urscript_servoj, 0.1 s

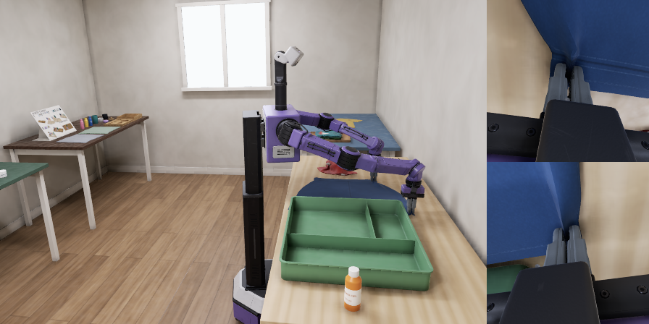R joints 69 34 100 48 -74 -93 -38, 634 -339 19, 0 0 -100, 98 -19 0, 6. L joints 79 18 79 61 -67 -85 -32, 599 110 18, 0 0 -100, -98 19 0, 8. Torso joints 775. Base. Camera -147 -2077 831, -1 95 -30, 100 -1 -4
servoj([1.2110, 0.6005, 1.7502, 0.8396, -1.2940, -1.6156, -0.6676]) # right
rq_move(238) # right
servoj([1.3801, 0.3172, 1.3723, 1.0566, -1.1740, -1.4911, -0.5619]) # left
rq_move(234) # left
set_torso([0.775])
set_base([0.000, 0.000, 0.0000])

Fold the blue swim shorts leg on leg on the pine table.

servoj([1.2552, 0.7428, 1.7284, 1.0992, -1.2593, -1.6737, -0.5237]) # right
rq_move(236) # right
servoj([1.4248, 0.3823, 1.3576, 1.1874, -1.1755, -1.4982, -0.5039]) # left
rq_move(238) # left
set_base([0.000, 0.000, -0.0001])
